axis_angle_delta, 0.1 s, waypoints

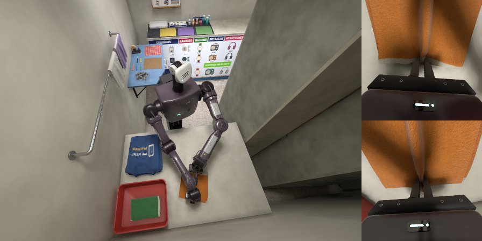R 668 -186 19, 8 -6 -99, 58 81 0, 9. L 510 -74 19, 9 -6 -99, -59 -81 0, 11. Base. Camera 653 -254 1212, -48 21 -85, 43 90 -2

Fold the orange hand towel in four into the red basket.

right position: -0.1 -0.1 -0.6; rotation: -0.85 -0.04 0.52 0.2; gripper: 0.6
left position: -0.1 0.1 -0.5; rotation: -0.51 0.14 0.85 0.3; gripper: 0.6
base: 0.0 0.0 0.1
